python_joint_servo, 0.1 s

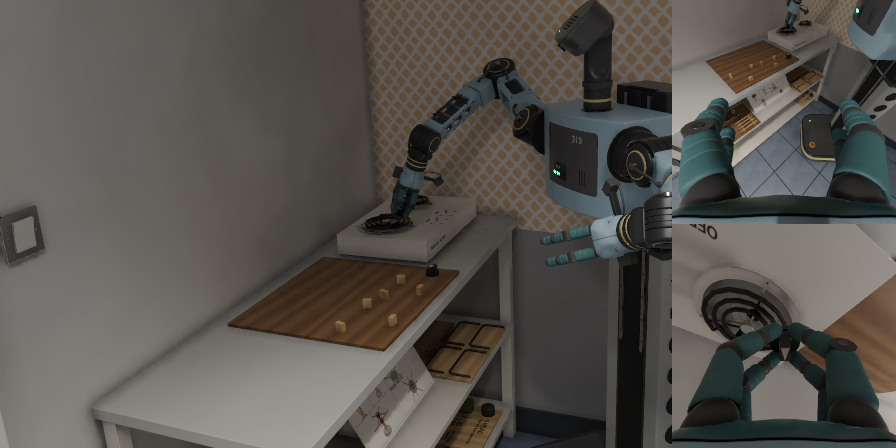R joints 32 116 -51 129 75 -54 -44, 369 -479 138, 30 -24 -92, 27 95 -16, 6, tips 19 -10 131, 19 12 131, -19 13 131, -19 -11 131. L joints 0 68 31 82 -46 115 -165, 360 421 303, 5 -90 -42, -100 -5 -2, 112, tips 19 66 131, 19 -66 131, -19 -66 131, -19 66 131. Torso joints 685. Base. Camera 1090 1534 775, -24 -92 -30, -96 28 -9
right.servo_j([0.558, 2.032, -0.882, 2.254, 1.306, -0.947, -0.770])
right.gripper.move(0.006)
right.move_thumb(0.019, -0.010, 0.131)
right.move_index(0.019, 0.012, 0.131)
right.move_middle(-0.019, 0.013, 0.131)
right.move_ring(-0.019, -0.011, 0.131)
left.servo_j([-0.007, 1.186, 0.546, 1.426, -0.810, 2.015, -2.875])
left.gripper.move(0.112)
left.move_thumb(0.019, 0.066, 0.131)
left.move_index(0.019, -0.066, 0.131)
left.move_middle(-0.019, -0.066, 0.131)
left.move_ring(-0.019, 0.066, 0.131)
torso.move(0.685)
base.move(0.000, 0.000, 0.000)

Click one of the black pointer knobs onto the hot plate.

right.servo_j([0.610, 2.195, -1.016, 2.240, 1.540, -0.916, -0.746])
right.gripper.move(0.000)
right.move_thumb(0.018, 0.003, 0.125)
right.move_index(0.019, -0.007, 0.122)
right.move_middle(-0.019, -0.007, 0.122)
right.move_ring(-0.019, 0.007, 0.122)
left.servo_j([-0.006, 1.187, 0.544, 1.426, -0.810, 2.014, -2.875])
